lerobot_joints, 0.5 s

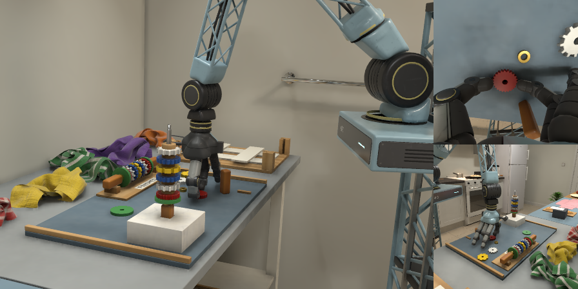R joints -6 39 -16 127 34 18 62, 557 -63 802, 0 0 -100, -18 -98 0, 44, tips 0 -36 159, 30 122 159, 0 31 159, -30 122 159. Torso joints 508. Camera 495 1294 1243, 1 -98 -22, -100 -2 4
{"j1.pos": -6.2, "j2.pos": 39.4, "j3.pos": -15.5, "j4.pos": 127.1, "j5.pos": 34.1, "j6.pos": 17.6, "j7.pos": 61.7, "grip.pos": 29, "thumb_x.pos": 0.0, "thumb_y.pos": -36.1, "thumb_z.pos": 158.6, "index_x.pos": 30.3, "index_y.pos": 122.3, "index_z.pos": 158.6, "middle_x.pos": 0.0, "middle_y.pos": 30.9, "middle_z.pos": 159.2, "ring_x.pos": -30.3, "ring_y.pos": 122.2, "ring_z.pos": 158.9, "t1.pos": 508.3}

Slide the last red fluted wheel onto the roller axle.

{"j1.pos": -8.0, "j2.pos": 37.5, "j3.pos": -17.5, "j4.pos": 127.4, "j5.pos": 33.1, "j6.pos": 19.5, "j7.pos": 62.8, "grip.pos": 18, "thumb_x.pos": 0.0, "thumb_y.pos": -32.4, "thumb_z.pos": 157.1, "index_x.pos": 30.3, "index_y.pos": 109.1, "index_z.pos": 168.5, "middle_x.pos": 0.0, "middle_y.pos": 24.1, "middle_z.pos": 158.1, "ring_x.pos": -30.3, "ring_y.pos": 107.4, "ring_z.pos": 169.5, "t1.pos": 508.4}
